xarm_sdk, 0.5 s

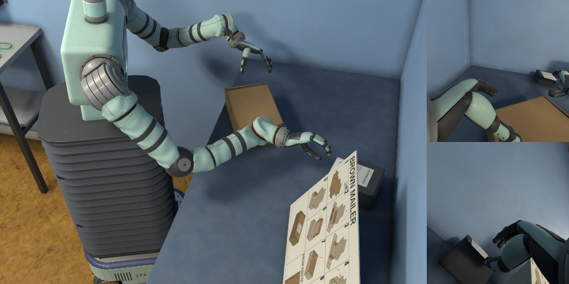R 662 -308 101, 67 -48 -57, 46 -34 82, 30, tips 13 18 104, 18 60 105, 3 60 105. L 521 83 146, -1 -79 -62, -100 -3 5, 81, tips 12 11 103, 17 -88 105, 3 -90 105. Base. Camera 276 -1290 1173, 4 71 -70, 99 -10 -4
right.set_servo_cartesian([662.4, -308.4, 101.2, 125.1, -0.2, 54.2])
right.set_gripper_position(312)
right.move_thumb(12.6, 18.2, 104.5)
right.move_index(17.9, 60.4, 105.3)
right.move_middle(3.3, 60.4, 105.4)
left.set_servo_cartesian([521.4, 82.9, 146.4, 175.0, -51.8, -84.3])
left.set_gripper_position(850)
left.move_thumb(12.4, 10.5, 103.1)
left.move_index(17.4, -87.8, 104.7)
left.move_middle(3.2, -89.8, 104.9)
base.move(0.0, 0.0, 0.0)

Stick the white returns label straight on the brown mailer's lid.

right.set_servo_cartesian([692.6, -330.3, 78.4, 125.1, -0.2, 54.2])
right.set_gripper_position(308)
right.move_thumb(12.6, 18.4, 104.9)
right.move_index(17.9, 60.2, 105.5)
right.move_middle(3.3, 60.3, 105.5)
left.set_servo_cartesian([521.5, 82.9, 146.3, 175.0, -51.8, -84.3])
left.move_thumb(12.5, 10.5, 103.1)
left.move_index(17.5, -88.9, 104.6)
left.move_middle(3.3, -88.9, 104.8)
